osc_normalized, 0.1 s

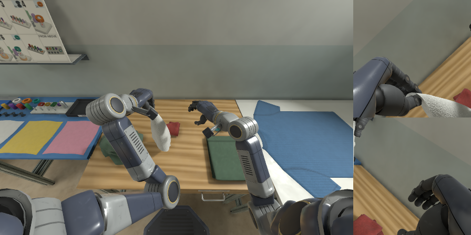R 506 -81 405, 38 35 -86, 78 37 50, 50, tips 15 14 124, 21 79 126, 4 79 126, -13 80 122, -28 81 109. L 498 110 468, 33 -9 -94, -90 26 -34, 0, tips 16 -40 125, 22 -51 126, 3 -48 126, -13 -47 122, -28 -49 109. Base. Head 0 49. Camera 111 -1 846, 66 0 -75, 0 -100 0

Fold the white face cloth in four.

[-0.001, 0.003, -0.010, 0.000, 0.000, 0.000, -0.04, 0.000, 0.000, 0.000, 0.000, 0.000, 0.000, 0.000, 0.000, 0.000, 0.000, 0.000, 0.000, 0.000, 0.000, 0.000, 0.000, 0.000, 0.000, 0.000, 0.000, 0.000, 1.00, 0.000, 0.000, 0.000, 0.000, 0.000, 0.000, 0.000, 0.000, 0.000, 0.000, 0.000, 0.000, 0.000, 0.000, 0.000, 0.000, 0.000, 0.000, 0.000, 0.000]
